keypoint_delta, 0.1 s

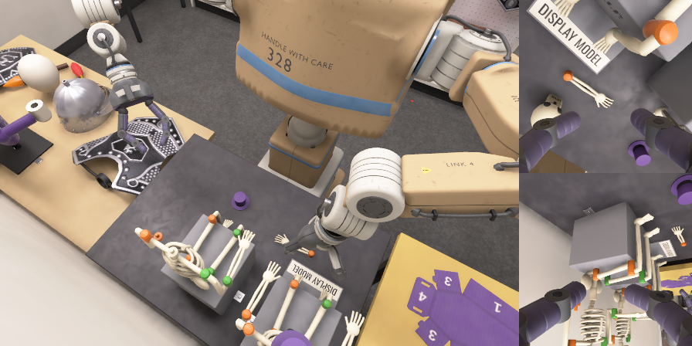R -252 580 423, 34 64 -69, 90 0 44, 31, tips 0 -24 146, 0 23 146. L 99 651 201, -15 98 9, -95 -12 -29, 41, tips 0 29 146, 0 -28 147. Base. Camera 832, 0 86 51, 100 0 0

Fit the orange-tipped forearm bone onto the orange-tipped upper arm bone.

R500500500496500498504500502t500500500i500500500 L517549504503503501506497520t500500500i500499500 B500500500
